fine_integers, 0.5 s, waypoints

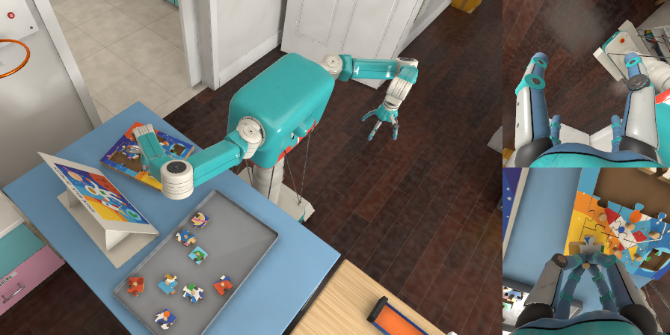R -221 -498 90, -1 0 -100, 22 97 0, 7, tips 0 -10 123, 10 0 123, 0 11 123, -11 0 123. L 368 205 211, 0 0 -100, 0 -100 0, 126, tips 0 73 123, 73 0 123, 0 -73 123, -73 0 123. Base. Camera 558 -904 1277, -34 46 -82, 76 65 5
-22051,-49850,9034,-3517,-31136,-46,711,0,-983,12278,972,0,12336,0,1068,12313,-1070,0,12343,36794,20461,21139,-31414,-2,43,12610,0,7273,12312,7279,0,12309,0,-7278,12309,-7279,0,12309,0,0,0

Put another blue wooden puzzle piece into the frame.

-32940,-47146,8572,-6815,-30500,-37,0,0,-262,11929,-262,0,11686,0,-68,11754,171,0,11697,36806,20460,21137,-31413,-1,19,12610,0,7273,12311,7279,0,12309,0,-7278,12309,-7280,0,12308,-20,0,3
